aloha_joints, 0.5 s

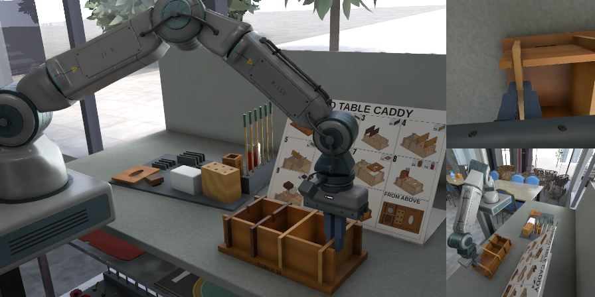R joints 46 61 -22 75 25 49 -75, 386 -529 874, 0 0 -100, -2 100 0, 7. Torso joints 598. Base. Camera -325 -913 1345, 69 65 -32, 66 -75 -7
[0.799, 1.060, -0.376, 1.317, 0.438, 0.847, -1.309, 0.07, 0.598, 0.000, 0.000, 0.000]

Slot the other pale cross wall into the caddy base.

[0.801, 1.060, -0.374, 1.316, 0.437, 0.855, -1.309, 0.17, 0.598, 0.000, 0.000, 0.000]
